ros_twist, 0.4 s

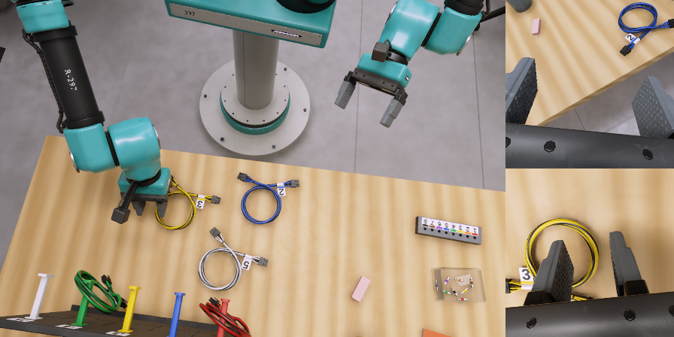R 735 -59 59, 43 8 -90, 17 -98 0, 38. L 461 333 188, 87 -22 -45, -40 -83 -38, 94. Camera 861 198 868, -31 -7 -95, -24 97 0

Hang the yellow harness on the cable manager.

right_twist: {linear: {x: 0.008, y: 0.000, z: -0.086}, angular: {x: -0.04, y: 0.24, z: 0.00}}
right_gripper: {position: 0.038}
left_twist: {linear: {x: 0.000, y: 0.000, z: 0.000}, angular: {x: 0.00, y: 0.00, z: 0.00}}
left_gripper: {position: 0.094}
